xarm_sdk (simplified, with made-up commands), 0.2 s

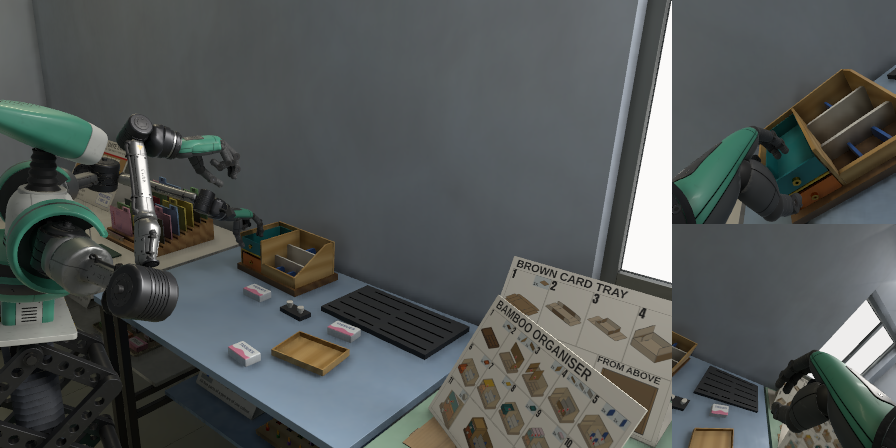R 400 -268 1255, 50 0 -87, 87 1 50, 18, tips 15 30 124, 24 63 125, 7 63 125, -10 41 66, -21 39 59. L 669 246 890, 29 5 -96, -93 -23 -29, 58, tips 15 -10 124, 23 -84 125, 6 -83 125, -10 -40 66, -21 -39 60. Base. Camera -57 -1499 1605, 49 81 -33, 86 -51 1
right.set_servo_cartesian([399.6, -267.6, 1254.8, 150.0, 0.2, 90.3])
right.set_gripper_position(161)
right.move_thumb(15.0, 30.2, 124.3)
right.move_index(23.5, 63.5, 125.0)
right.move_middle(6.7, 63.3, 125.4)
right.move_ring(-9.8, 40.5, 65.7)
right.move_little(-21.4, 38.7, 59.3)
left.set_servo_cartesian([669.1, 246.0, 890.2, -163.1, -0.8, -76.6])
left.set_gripper_position(514)
left.move_thumb(14.6, -10.5, 124.1)
left.move_index(23.3, -83.6, 125.4)
left.move_middle(6.2, -83.5, 125.1)
left.move_ring(-9.8, -40.5, 66.1)
left.move_little(-21.4, -38.8, 59.9)
base.move(0.0, 0.0, 0.0)

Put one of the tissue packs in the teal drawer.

right.set_servo_cartesian([399.5, -267.8, 1254.8, 150.0, 0.2, 90.3])
right.set_gripper_position(163)
right.move_thumb(15.3, 30.9, 124.4)
right.move_middle(6.7, 62.7, 125.4)
right.move_ring(-9.8, 40.6, 65.5)
right.move_little(-21.2, 38.6, 59.3)
left.set_servo_cartesian([655.9, 233.4, 914.4, -164.0, -0.8, -76.7])
left.set_gripper_position(566)
left.move_thumb(14.7, -7.3, 124.0)
left.move_index(23.3, -86.3, 125.3)
left.move_middle(6.1, -86.3, 125.0)
left.move_ring(-9.8, -40.4, 65.8)
left.move_little(-21.1, -38.9, 60.1)
base.move(0.1, 0.0, 0.0)
